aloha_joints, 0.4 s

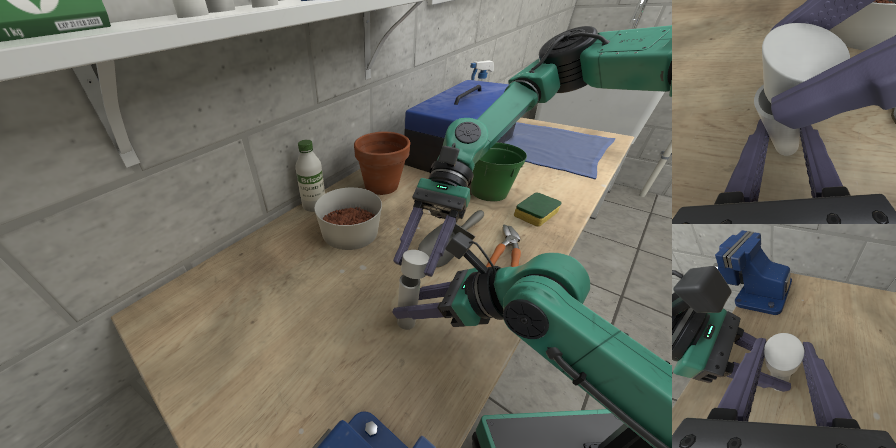R joints 69 77 -98 106 -37 21 -77, 494 -132 140, 48 69 -54, 82 -58 -1, 40. L joints 30 11 -50 92 -165 55 19, 505 -122 49, 63 -44 -64, -58 -82 -1, 31. Torso joints 838. Camera 594 224 500, 4 -79 -61, -100 1 -8
[0.523, 0.198, -0.870, 1.602, -2.872, 0.954, 0.325, 0.39, 1.210, 1.340, -1.716, 1.851, -0.651, 0.362, -1.336, 0.50, 0.838]

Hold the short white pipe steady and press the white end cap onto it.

[0.523, 0.198, -0.870, 1.603, -2.873, 0.954, 0.325, 0.27, 1.188, 1.307, -1.750, 1.852, -0.469, 0.296, -1.535, 0.37, 0.837]
